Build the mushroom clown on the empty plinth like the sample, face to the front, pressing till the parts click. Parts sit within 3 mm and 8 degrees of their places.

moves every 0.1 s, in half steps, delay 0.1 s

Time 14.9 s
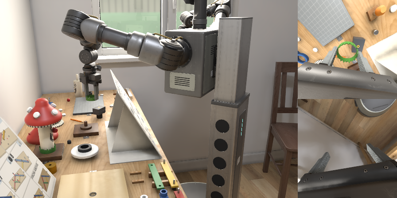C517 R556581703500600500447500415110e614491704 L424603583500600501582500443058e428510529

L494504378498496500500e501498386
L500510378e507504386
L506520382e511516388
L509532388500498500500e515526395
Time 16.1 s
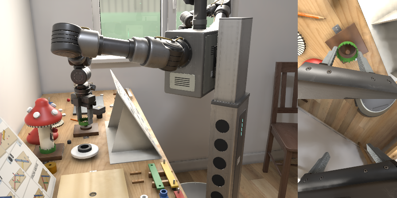C517 R556581703500600500447500415110e614491704 L426617539500600500584500445058e430521484

L502510500
L502520500
L502522500
L502520500e496520504
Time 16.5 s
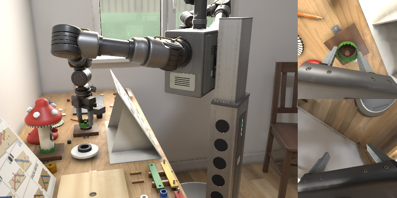C517 R556581703500600500447500415110e614491704 L426620539500600500584500445058e429522485

L500516500e498522500
L500514500e498520500
Le500512500
L500502500
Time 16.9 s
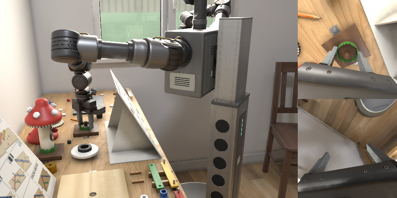C517 R556581703500600500447500415110e614491704 L426623539500600500584500445058e429526485

hold
hold
L500500498500500500514
hold
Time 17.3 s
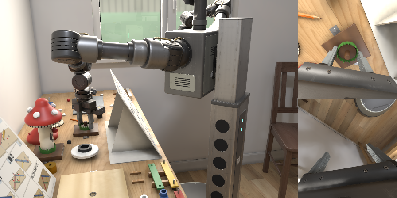C517 R556581703500600500447500415110e614491704 L426623539500600501584500445058e429526485

hold
hold
R500498500500500500482 L500498500
R500486500 L500486500
R500468500500500500460 L500470502
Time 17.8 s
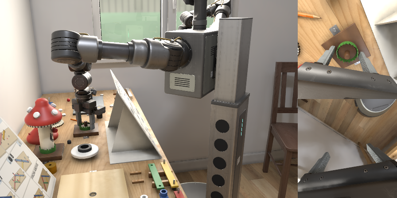C517 R556581703500600500447500415109e614491704 L426623539500600501584500445072e429526484

R500446498500500500474 L500442506
R500436498 L499414512
R502446500 L503398522
R500466500e503470480 L504390532e513416525
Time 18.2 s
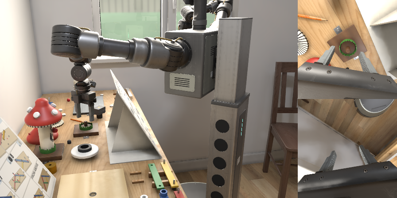C517 R556571703500600500447500415068e616485699 L426611540500600501584501445072e430520483

R500484502 L508388538e518404533
L512388543e526400537
L518392541e530412535
L524390541e538410534
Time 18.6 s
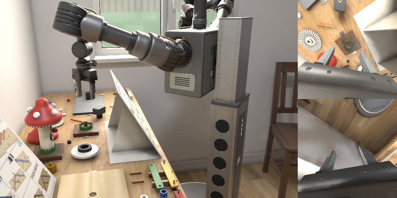C517 R556566703500600500447500415068e616482697 L428587548500600501584501445072e434501489

L534394540e543414532
L544396538e545424528
L558410535e543436522
L569426529e543442518
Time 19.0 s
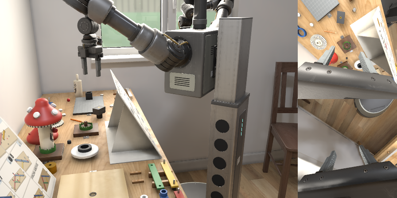C517 R556566703500600500447500415068e616482697 L435564557500600501584501445072e443483495

L573452520e535456512
R500500498 L570480509
L552500504
L532508502500500498500
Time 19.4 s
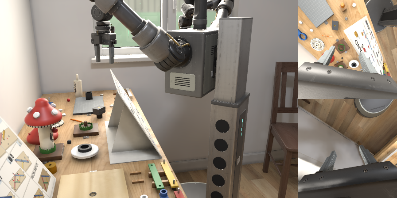C517 R556567703500600500447500415068e616482697 L450553561499600500584501445072e451473498

L514506501
hold
hold
B500500501
B500500506
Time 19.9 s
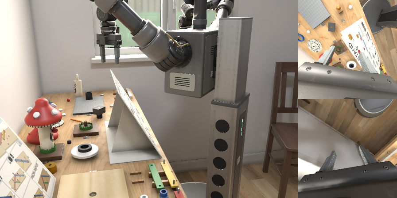C517 R556567703500600500447500415068e616482697 L454553561500600500584500445072e451473498

B500500512
B500500519
B500500526
L500502498 B500500532
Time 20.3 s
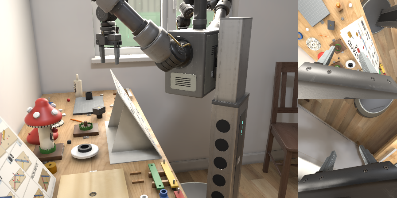C517 R551567703500600500450500413068e612482698 L454553558500600500585500448072e453473495

R498500498 B500500537
L500500498 B500500543
B500500549
R498498500 B500500554
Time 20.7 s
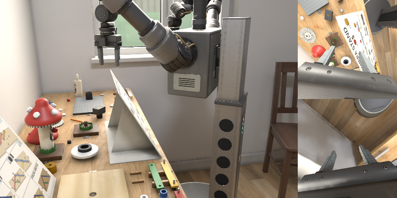C517 R536567700500600500460500408068e596482702 L456554545500600500591500458072e461473482

B500500559
B500500563
L500500498 B500500566
B500500571
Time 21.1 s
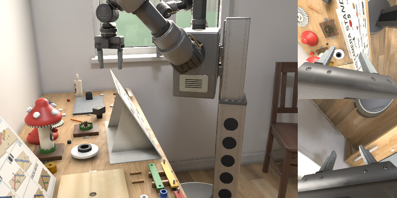C517 R512566692500600500477500403068e571481705 L460554526500600500597500474072e477473465

B500500575
R500500498 B500500577
B500500579
B500500582
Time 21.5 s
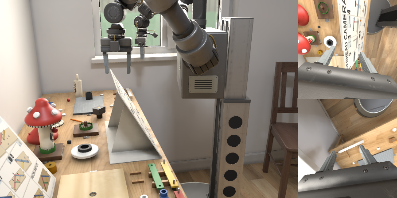C517 R487566679500600500496500400068e539481703 L469554506500600500600500494072e501473447

B500500583
B500500584
B500500584
B500500585
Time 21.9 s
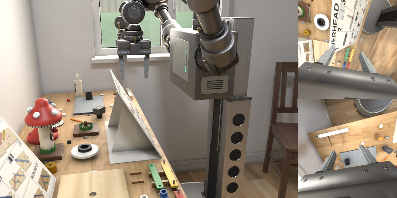C517 R458567653500600500524500403068e505481691 L489554481500600500598500522072e532473434

B500500584
B500500584
B500500582
B500500580
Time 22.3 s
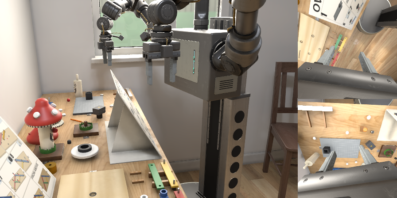C517 R439567622500600500548500412068e474481671 L512554464500600500589500546072e566473430

B500500576
B500500574
B500500571
B500500567
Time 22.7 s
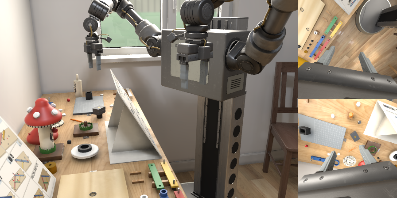C517 R428567590500600500567500426068e451481647 L537554454500600500576500565072e597473433

B500500563
B500500558
B500500553
R500500502 B500500547
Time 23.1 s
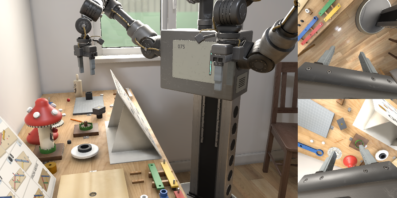C517 R426567563500600500580500440068e437481623 L559554450500600500562500579072e621473442

B500500542
B500500537
B500500531
L498500500 B500500525
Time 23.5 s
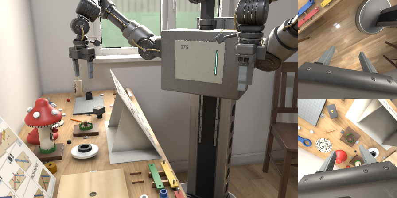C517 R426567547500600500587500450068e430481605 L572554450500600500552500585072e637473450

R500500502 B500500518
B500500511
L498498502 B500500505
R500500502
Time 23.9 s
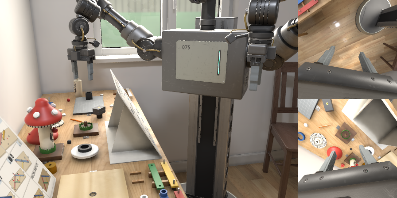C517 R428567537500600500590500457068e428482597 L580554451500600500546500589072e643473454

hold
hold
hold
R489506512500502500500
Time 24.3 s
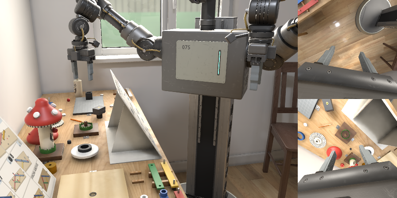C517 R428567537500600500590500457068e428482597 L580553451500600500545500589072e643473454

R477512525500504500500e503506522
R456520550500508500500e508510542
R438526573500512500500e515510559
R431530593500516500500e515522571
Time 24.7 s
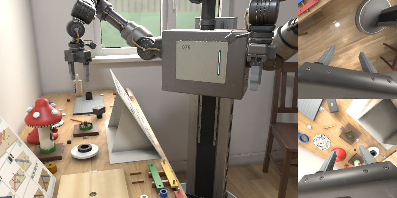C517 R421570544500600500588500453068e428483602 L580554451500600500545500589072e643473454

R429530605500518502500e527510567
R433528611500520502500e533506564
R437524613502522502500e531510560
R440520617502522500500e527514555
